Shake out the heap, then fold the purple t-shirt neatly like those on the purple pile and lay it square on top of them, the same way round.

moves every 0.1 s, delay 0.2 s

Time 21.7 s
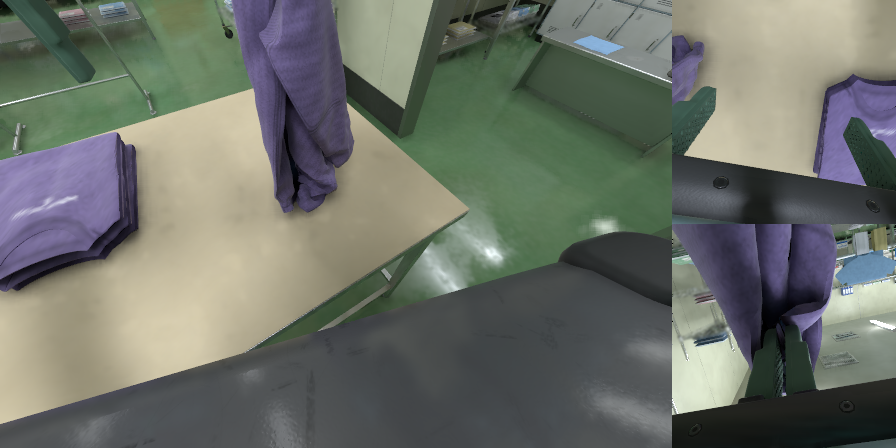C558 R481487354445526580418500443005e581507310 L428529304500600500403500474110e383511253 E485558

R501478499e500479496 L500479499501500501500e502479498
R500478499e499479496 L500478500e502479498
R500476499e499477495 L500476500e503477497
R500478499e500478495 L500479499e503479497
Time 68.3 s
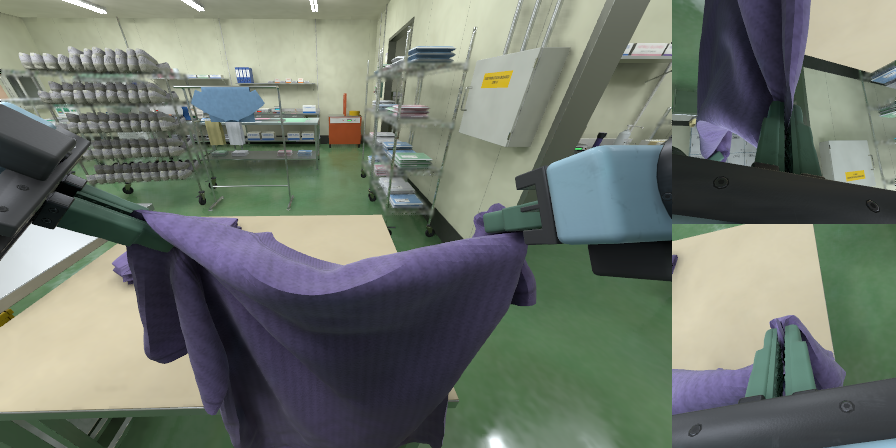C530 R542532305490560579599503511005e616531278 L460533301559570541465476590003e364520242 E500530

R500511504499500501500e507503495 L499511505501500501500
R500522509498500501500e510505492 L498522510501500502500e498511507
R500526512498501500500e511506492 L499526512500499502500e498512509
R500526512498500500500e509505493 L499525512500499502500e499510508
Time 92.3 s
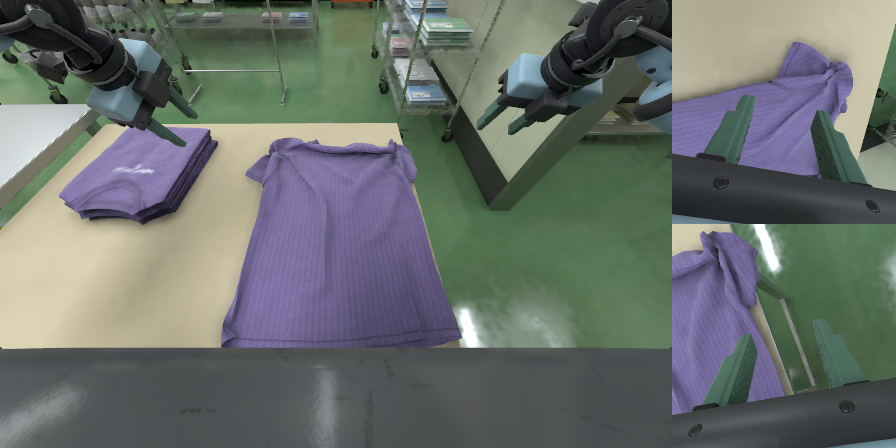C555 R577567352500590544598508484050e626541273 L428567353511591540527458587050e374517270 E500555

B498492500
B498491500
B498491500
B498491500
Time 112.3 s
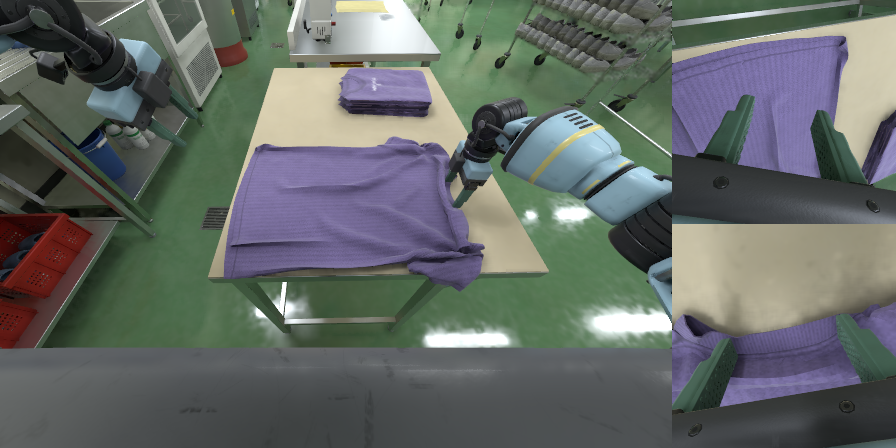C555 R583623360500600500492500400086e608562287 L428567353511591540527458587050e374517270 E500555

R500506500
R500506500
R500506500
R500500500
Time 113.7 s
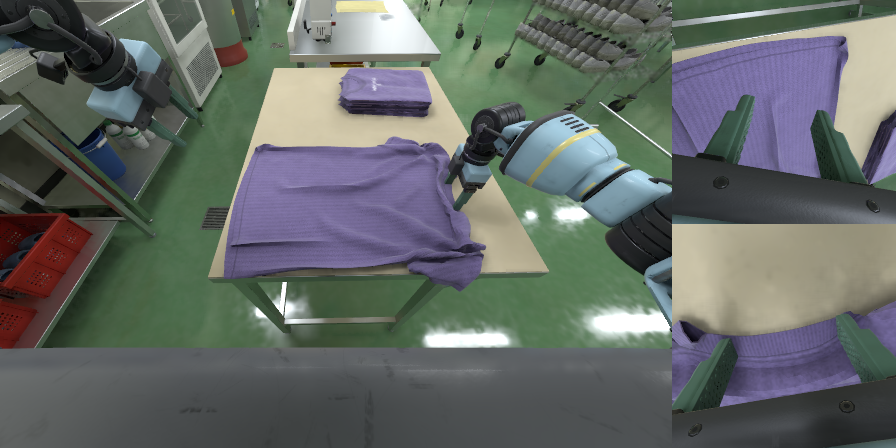C555 R584624360500600500493500400086e607563287 L428567353511591540527458587050e375517270 E500555

R509501501500497500500
R509501501
R509501501500498499500
R509502501500498499500
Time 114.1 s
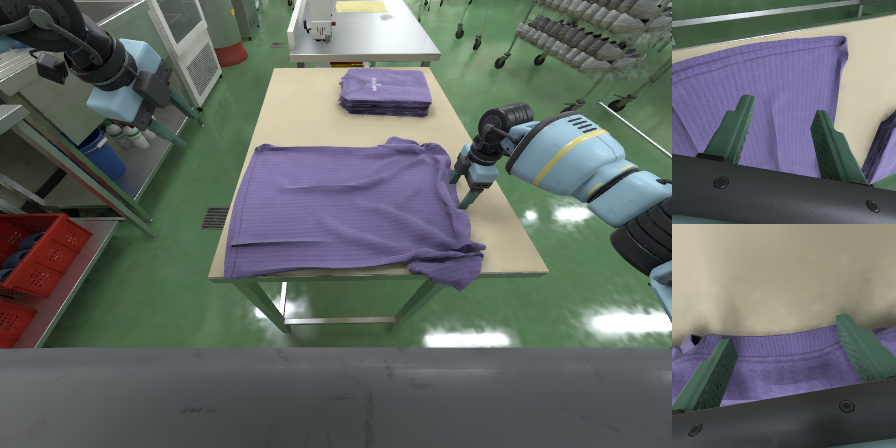C555 R588625361499600500497500400086e608563287 L428567353511591540527458587050e375517270 E500555

R509502501500498500500
R509501501500498500500
R510501501500498500500
R510502501500497499500
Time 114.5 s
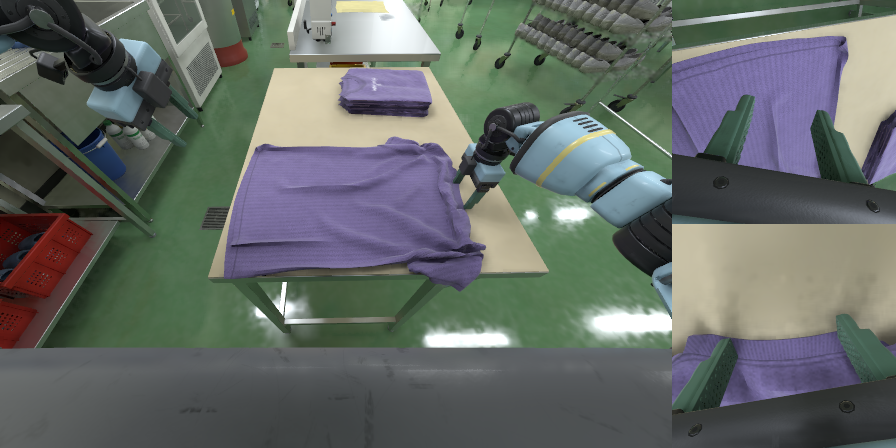C555 R591625361499600500500500400086e609563286 L428567353511591540527458587050e375517270 E500555

R510502502500497499500
R510502502
R510502501500498500500
R510502501
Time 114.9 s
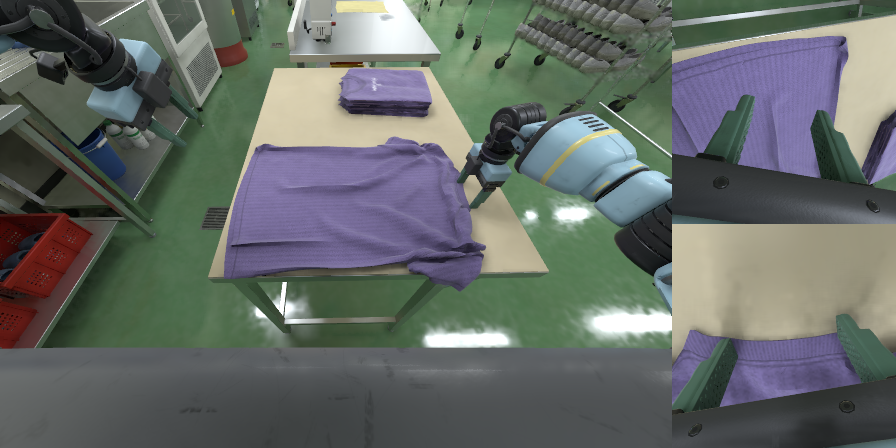C555 R595625362500600500504500400086e609562286 L428567353511591540527458587050e375517270 E500555

R507502501501499499500
hold
hold
R501502500
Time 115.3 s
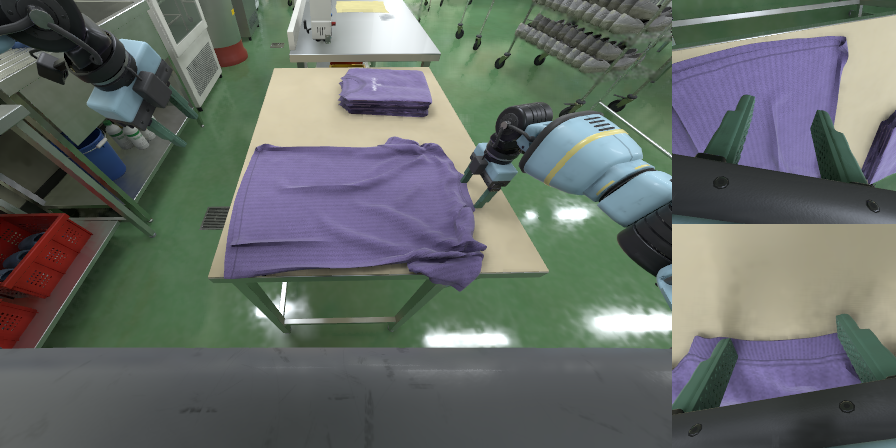C555 R597625362500600500506500400086e610562286 L428567353511591540527458587050e375517270 E500555

hold
R501501500
R502495500
R503487499
R501482499
R500482498500500500474
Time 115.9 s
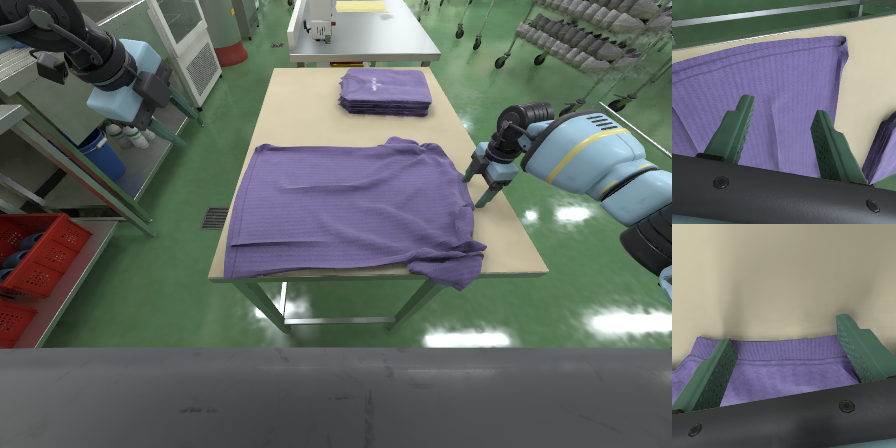C555 R598623361500600500506500400086e610562286 L428567353511591540527458587050e374517270 E500555

R499484496 L500502498498498500500
R498485493 L500504495495497501500
R496485489 L501507491494496501500
R494485484 L502510487494496501500
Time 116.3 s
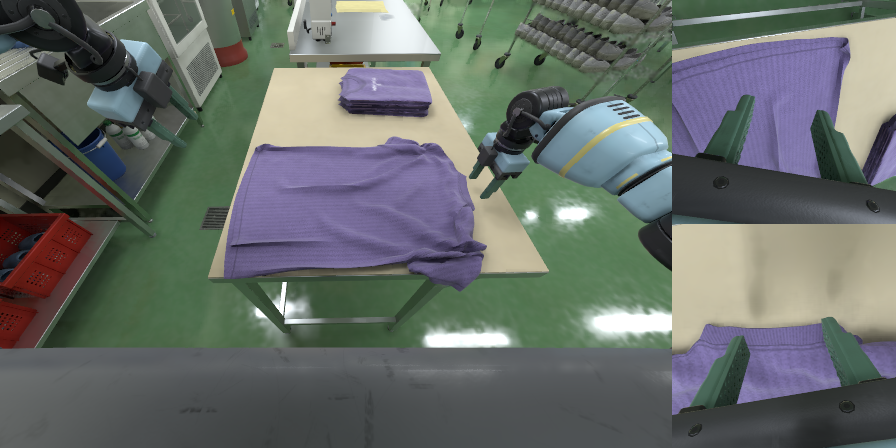C555 R598616360500600500506500400060e613559285 L428567352510592539525460588050e375516270 E500555

R492485480499501500500 L503513483494496501500
R491485476 L503515480494496501500
R491487474 L503516479495496500500
R490489472500501500500 L504517478495496500500
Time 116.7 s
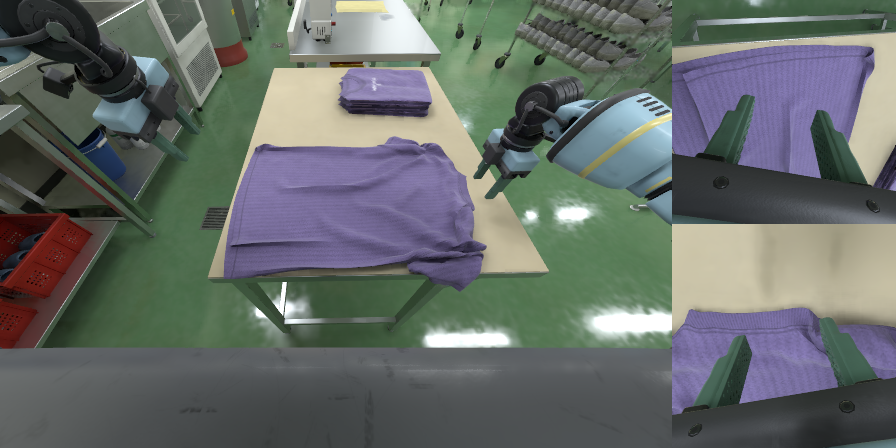C555 R595609353501600500505500400060e618557280 L429572346507595531520469593050e375516271 E500555

R490490472 L504518477494496501500
R490491471 L504518477494496501500
R490494472 L504517479494496501500e500500500
R490496473499501500500 L504515480494496501500e500499500
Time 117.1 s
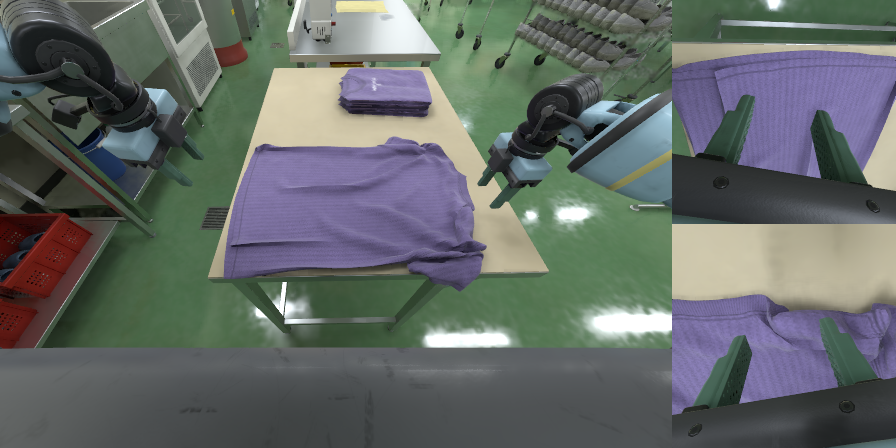C555 R591604341501600501504501400060e625556273 L431579336504597523515476596050e374518270 E500555

R491498474 L505514481495496500500e500500500
R492500475 L504514481495497500500e499503500
R492500476 L504513482496497500500
R491500475 L505513482496497500500
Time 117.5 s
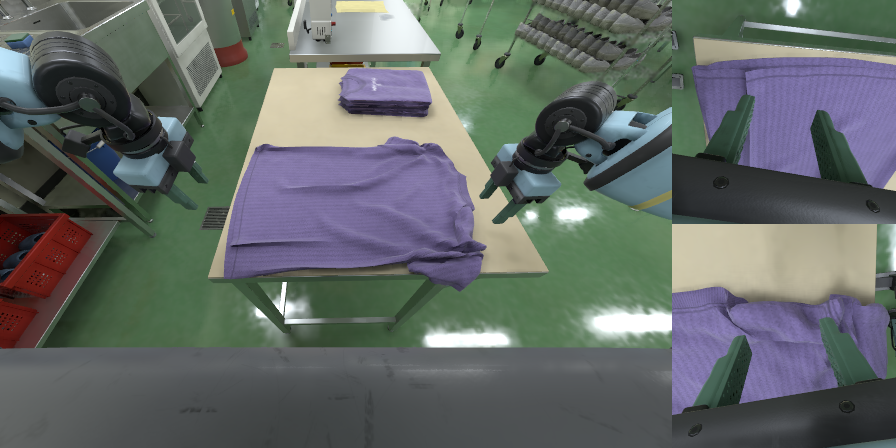C555 R586603329501600500503500400060e630555267 L433586327502599516509484598050e374519269 E500555

R491501474 L505513482496497501500
R492501474 L505513482496498501500
R492500475 L505514482496498500500
R491500474 L505514482496497500500
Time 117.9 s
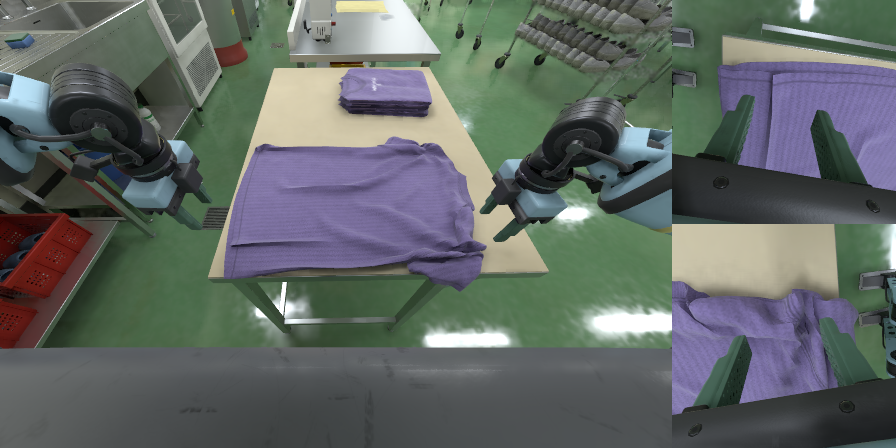C555 R583603318501600501503501400060e634555262 L435592320501599510505490599050e373520270 E500555

R491500473 L505513482496497501500
R491500473 L505513482496497501500
R491500473 L505513482496497500500e501501502
R492500474 L506512483496498500500
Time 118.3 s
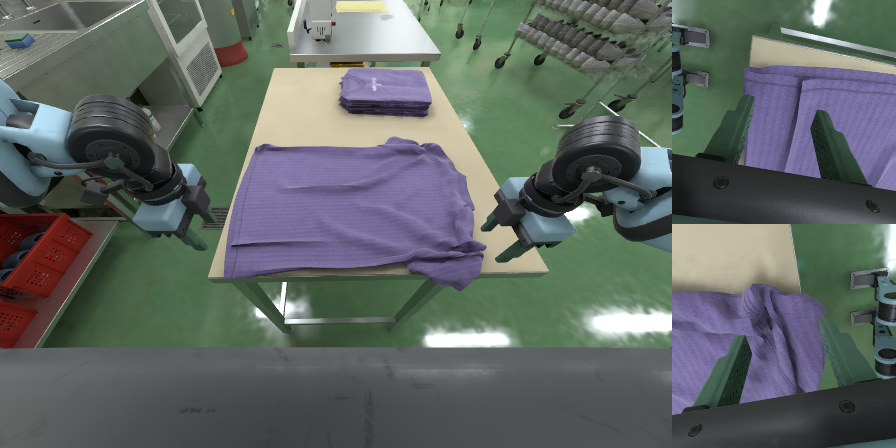C555 R579603307501600501503501400060e636555257 L437598312500600504501496600050e373522271 E500555

R495500483e504494494 L504508489
Re502495498
L500500500500499500500
hold
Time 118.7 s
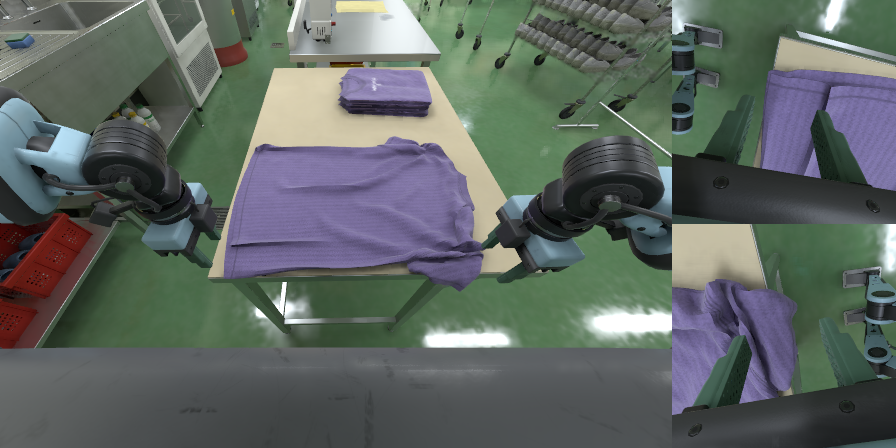C555 R576603298501600501503501400060e638553254 L439602306500600500498500600050e374523272 E500555

hold
R498501499499492500510 L501501501500500500488
R497501498499484500500 L502503502
R497502499500482500500 L502504503
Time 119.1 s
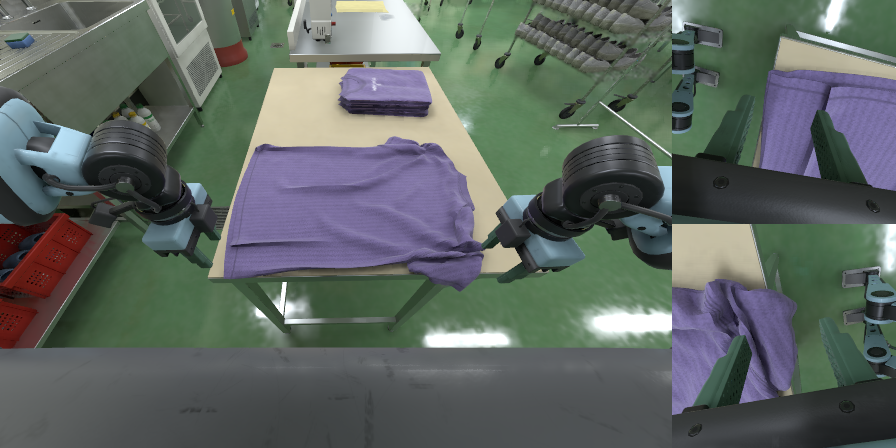C555 R576603298501600500504500400060e638553254 L439602306500600500497500600050e374523272 E500555

R497502499500482500500 L502504502
R497503499500482500500 L503504502
R497503499500482500500 L502505502
R497504499500481501500 L502505502
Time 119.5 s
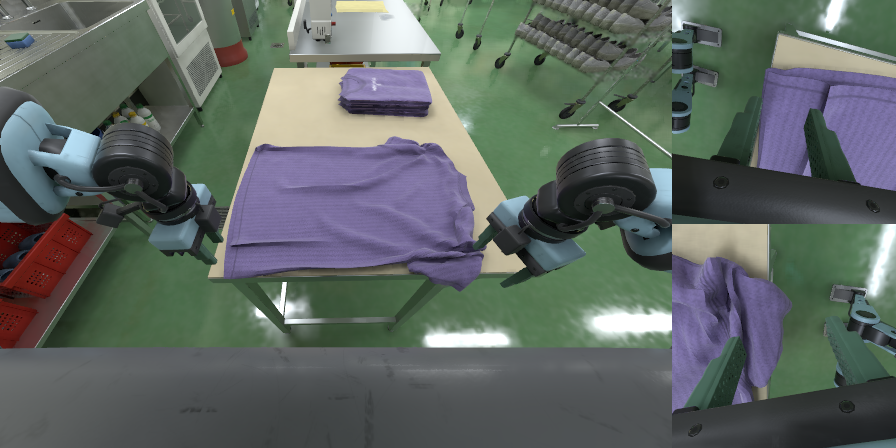C555 R574603297501600500531499405070e638554255 L440604307500600500497500600038e375523273 E500555

R497504499500481500500 L502505502
R497505499500482500500 L502506502
R497506500500482500500 L501506501
R498507500500482500500 L501506501
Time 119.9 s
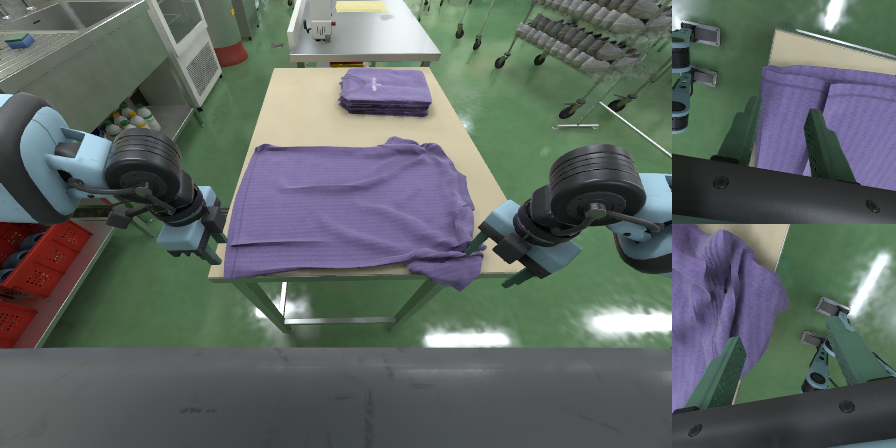C555 R573605297501600500557499417070e637555255 L441606308500600500497500600038e376524275 E500555

R498506499500482500500 L502506501
R498507499500482500500 L502507501
R498507499500482500500 L501507501
R499508500500482500500 L501507501
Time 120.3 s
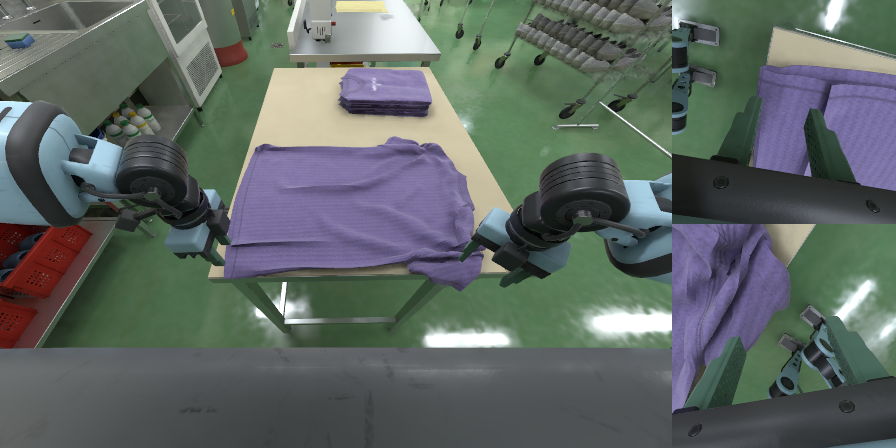C555 R572608297501600500577499436070e637556256 L442609308500600500497500600038e377525276 E500555

R499508500500482501500 L501507501
R499509500500482501500e500499500 L501508501
R499508499500482500500 L501508501
R499508500500482500500 L501508501
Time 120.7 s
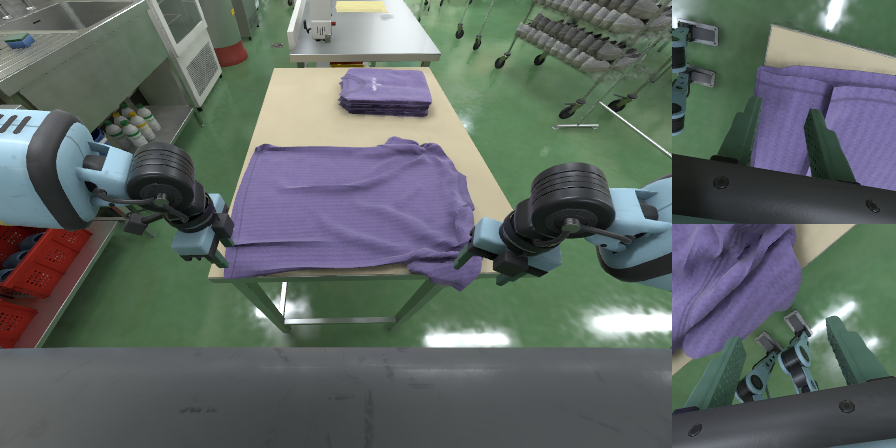C555 R571612297500600499591500460070e637557256 L442612309500600500497500600038e378527278 E500555

R499509500500482500500 L500508500
R500510500500482500500 L500508500
R499510499500483500500 L500508500
R499510500501489500500 L500508500e498509501
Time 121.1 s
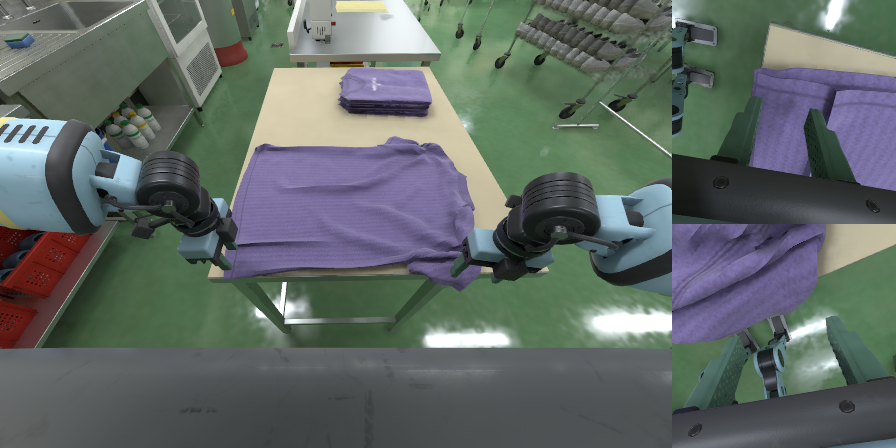C555 R571615296501600499599499486070e636558256 L442616309500600500497500600038e379528279 E500555

R500512500501495500500e500503499 L500509500500500499500e497512500
R500514500500497500500e499502500 L500510500e499510502
R500514500500498500500 L500509501
R500509500 L500507500
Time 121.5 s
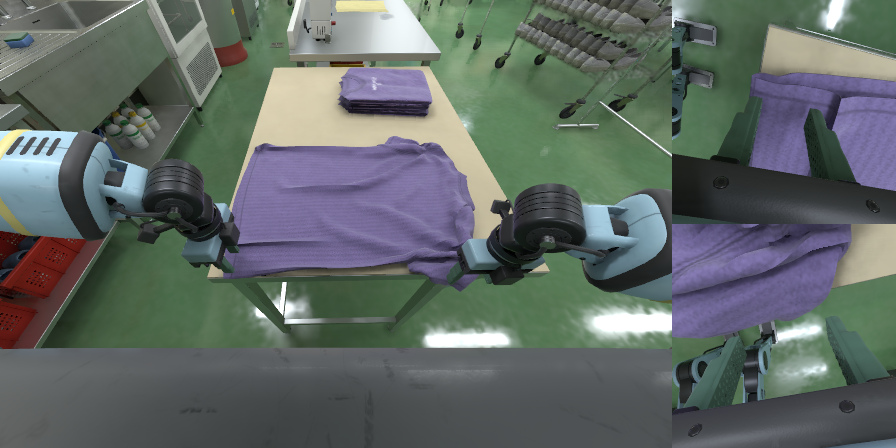C555 R571620296501600500600499501070e636559256 L442619309500600500497500600038e378532279 E500555

R501503500500500500500
hold
hold
R500510501
R500519503
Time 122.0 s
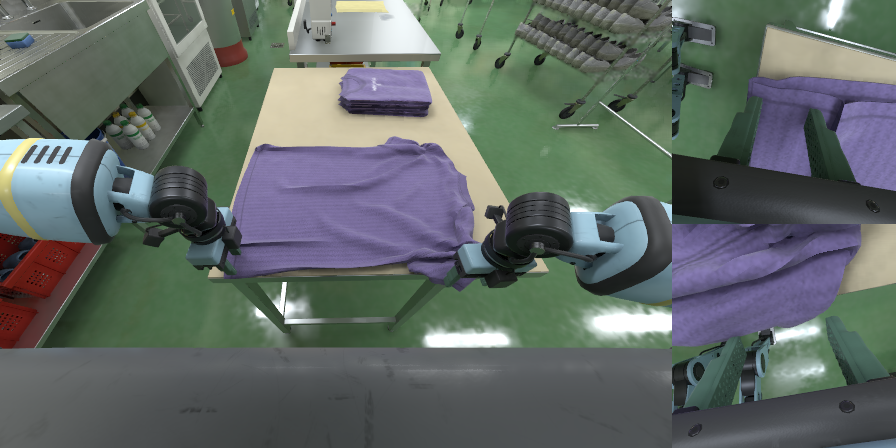C555 R571624296501600500600499502070e636560256 L442622309500600500498500600038e379534280 E500555

R500521503
R500518503
R499514502
R500509501
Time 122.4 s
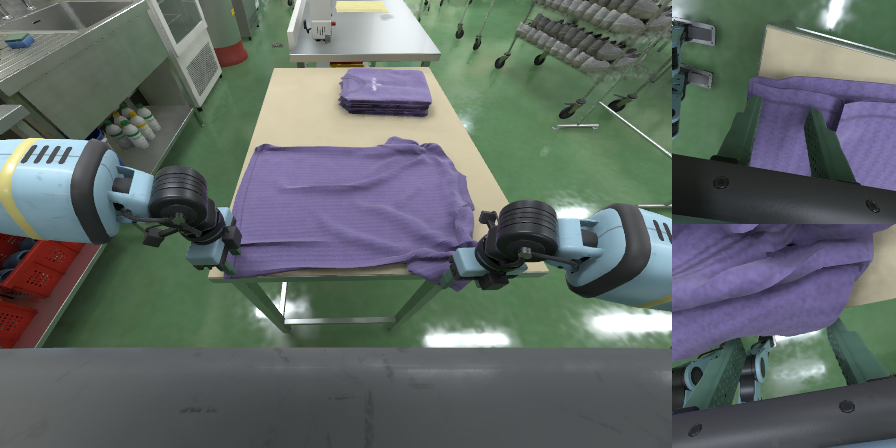C555 R571630297501600500600499502070e635563256 L442622309500600500498500600038e379534280 E500555

hold
R500501500
R500500500500500500490
R500500500500500500490
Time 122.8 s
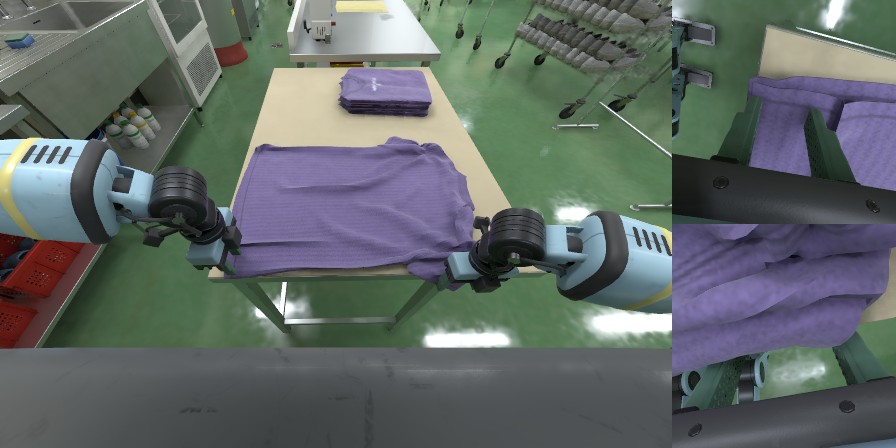C555 R571634298501600500600499502070e634565257 L442622309500600500498500600038e379534280 E500555

R500500500500500500490
R500500500500500500490
R500500500500500500490
R500500500500500500490
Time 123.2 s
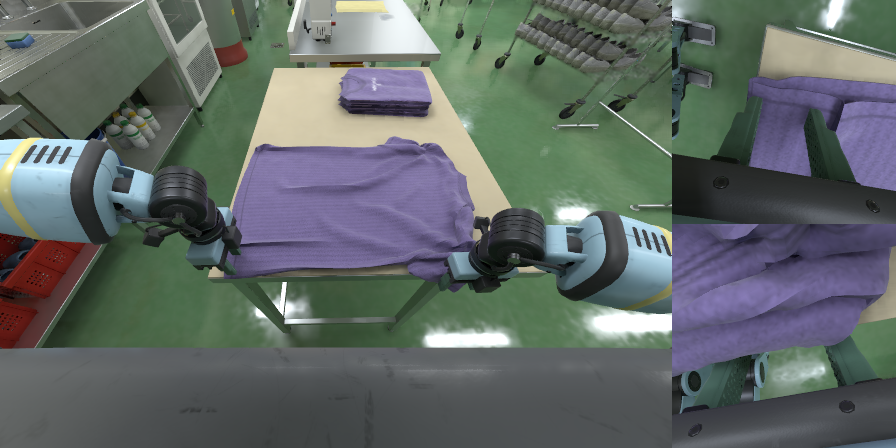C555 R571634298501600500600499502054e634565257 L442622309500600500497500600038e379534280 E500555

R500500500500500500490
R500500500500500500490
hold
hold
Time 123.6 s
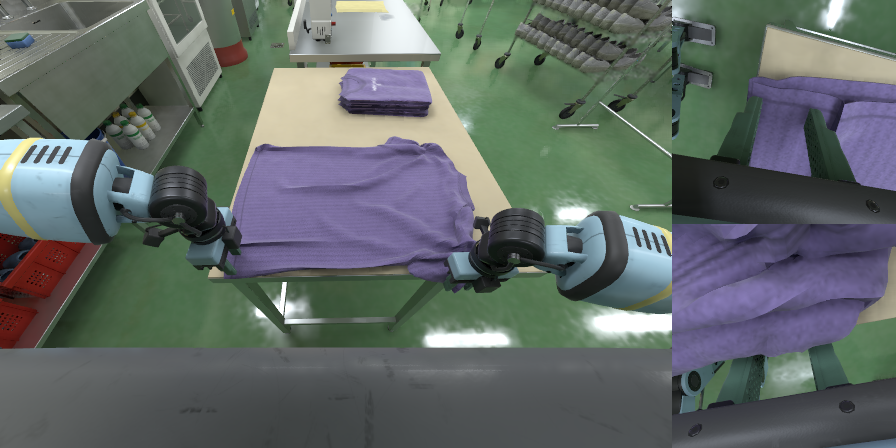C555 R571634298501600500600499503034e634565257 L442622309500600500497500600038e379534280 E500555

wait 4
R500500501500500500490
R500500501500500500490
R500500500500500500490
R500500500500500500490
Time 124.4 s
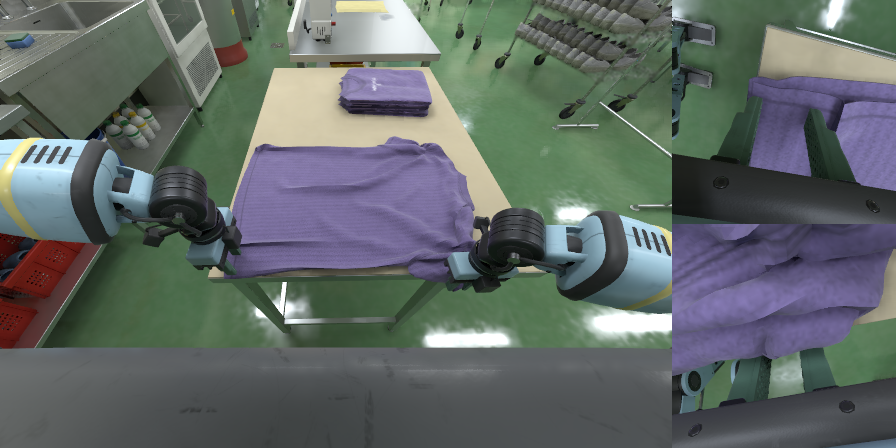C555 R571634298501600500600499503020e634565257 L442622309500600500498500600038e379534280 E500555

R500500500500500500490
R500500500500500500495
hold
hold
